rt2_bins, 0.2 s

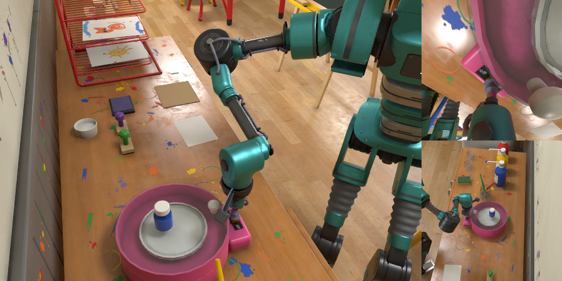R 350 -319 48, 1 0 -100, 29 -96 0, 40. Camera 876 -131 730, -70 -34 -63, -43 90 0

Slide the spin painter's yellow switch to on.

0 124 124 128 128 128 128 0
